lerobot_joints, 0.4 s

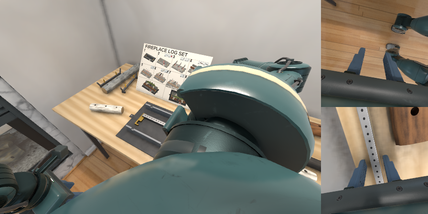R joints 101 119 -121 53 -96 69 -61, -20 -803 33, -20 -13 -97, -3 99 -13, 36. L joints 93 23 -108 119 -97 64 8, 329 6 91, 0 -18 -98, -100 -1 0, 40. Torso joints 395. Base. Head -59 46. Camera 71 -69 524, 36 -60 -72, -86 -51 0
{"right_j1.pos": 101.5, "right_j2.pos": 118.8, "right_j3.pos": -120.6, "right_j4.pos": 53.4, "right_j5.pos": -96.5, "right_j6.pos": 68.5, "right_j7.pos": -61.0, "right_grip.pos": 33, "left_j1.pos": 93.0, "left_j2.pos": 22.7, "left_j3.pos": -107.8, "left_j4.pos": 119.3, "left_j5.pos": -97.5, "left_j6.pos": 64.1, "left_j7.pos": 8.0, "left_grip.pos": 37, "t1.pos": 395.3, "forward.pos": 0.0, "left.pos": 0.0, "turn_left.pos": 0.0, "pan.pos": -59.0, "tilt.pos": 45.9}

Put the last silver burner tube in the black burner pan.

{"right_j1.pos": 103.6, "right_j2.pos": 118.0, "right_j3.pos": -123.9, "right_j4.pos": 51.4, "right_j5.pos": -95.7, "right_j6.pos": 67.0, "right_j7.pos": -61.6, "right_grip.pos": 33, "left_j1.pos": 93.0, "left_j2.pos": 22.7, "left_j3.pos": -107.8, "left_j4.pos": 119.2, "left_j5.pos": -97.4, "left_j6.pos": 64.1, "left_j7.pos": 8.0, "left_grip.pos": 37, "t1.pos": 395.3, "forward.pos": 0.1, "left.pos": 0.0, "turn_left.pos": 0.0, "pan.pos": -58.9, "tilt.pos": 45.9}
